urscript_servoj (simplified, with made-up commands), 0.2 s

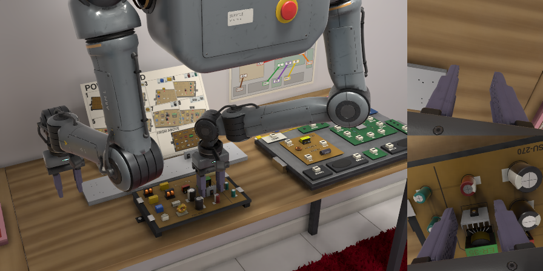R joints -14 13 -45 97 3 -77 43, 220 -54 36, 0 0 -100, 0 100 0, 48. L joints -15 -4 16 103 -14 -87 -3, 330 321 93, 0 0 -100, 0 100 0, 41. Torso joints 656. Base. Camera -787 451 840, 79 -38 -49, -45 -89 -2
right: servoj([-0.2481, 0.2338, -0.7811, 1.6924, 0.0518, -1.3513, 0.7580])
right: rq_move(125)
left: servoj([-0.2592, -0.0633, 0.2864, 1.7968, -0.2382, -1.5252, -0.0503])
left: rq_move(143)
set_torso([0.656])
set_base([0.000, 0.000, 0.0000])

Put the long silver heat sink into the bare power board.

right: servoj([-0.2502, 0.2368, -0.7814, 1.7065, 0.0528, -1.3621, 0.7579])
